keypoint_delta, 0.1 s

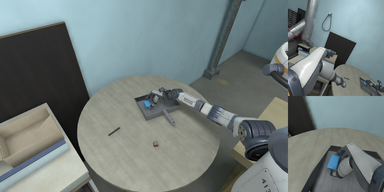R 34 793 747, -60 77 -21, -35 -1 94, 33, tips 15 13 124, 15 78 125, 6 45 63, -10 42 56, -22 42 51. L -144 409 65, 16 39 90, 92 26 -28, 96, tips 15 12 123, 21 -106 124, 4 -106 125, -13 -107 122, -28 -104 102. Camera 826, 1 70 72, 100 -1 0

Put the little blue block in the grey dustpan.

R500507501494500514505500486t501515498i501484497m500500500r500500500l500500500 L500500500
